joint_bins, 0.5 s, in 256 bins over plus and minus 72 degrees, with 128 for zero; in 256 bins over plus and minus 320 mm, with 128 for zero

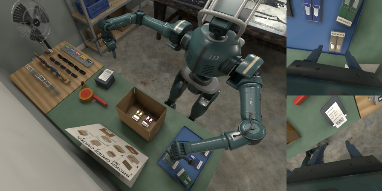R joints 102 84 -87 92 -88 105 16, 391 -513 1137, 0 0 -100, -13 -99 0, 71. L joints 90 33 -111 71 -83 70 129, 559 227 939, 1 0 -100, 100 4 1, 73. Torso joints 481. Base. Camera 746 223 1830, -34 -40 -85, -73 68 -3

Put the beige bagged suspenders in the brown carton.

128 128 128 128 128 128 128 164 118 123 127 116 127 121 128 170 128 128 128 128
